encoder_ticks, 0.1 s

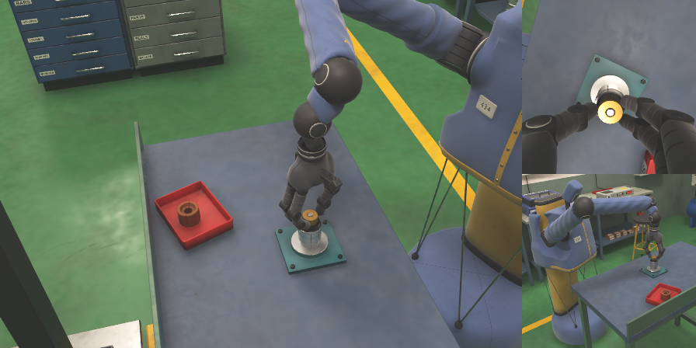R joints 125 18 -113 92 -79 33 160, 790 -31 976, 0 0 -100, 100 0 0, 31, tips 0 -27 176, 15 26 178, -15 26 178. Torso joints 466. Base. Camera 1359 667 1886, -40 -64 -66, -82 57 -5
3471,2253,768,3090,1148,2420,3871,31,0,-27,176,15,26,178,-15,26,178,466,0,0,2048

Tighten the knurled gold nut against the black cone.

3490,2247,739,3095,1177,2437,3658,35,0,-31,176,15,28,178,-15,27,178,466,0,0,2048
